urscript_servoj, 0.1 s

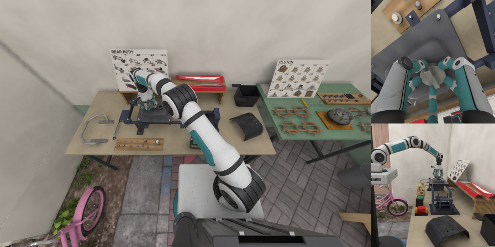R joints -39 59 52 0 69 37, 610 453 219, -1 -1 -100, 100 5 -1, 49, tips 0 -33 147, 30 -10 146, 19 26 146, -20 26 146, -32 -11 146. Torso joints 713. Base. Head 0 57. Camera 12 190 906, 54 0 -84, 0 -100 0
servoj([-0.6892, 1.0380, 0.9118, -0.0036, 1.2073, 0.6404])
rq_move(176)
set_thumb([0.000, -0.033, 0.147])
set_index([0.030, -0.010, 0.146])
set_middle([0.019, 0.026, 0.146])
set_ring([-0.020, 0.026, 0.146])
set_little([-0.032, -0.011, 0.146])
set_torso([0.713])
set_base([0.000, 0.000, 0.0000])
set_head([0.0012, 0.9957])

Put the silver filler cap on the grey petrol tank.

servoj([-0.6855, 1.0380, 0.9121, 0.0030, 1.2078, 0.9572])
rq_move(199)
set_thumb([0.000, -0.015, 0.139])
set_index([0.009, -0.004, 0.136])
set_middle([0.005, 0.008, 0.135])
set_ring([-0.008, 0.006, 0.136])
set_little([-0.010, -0.003, 0.136])
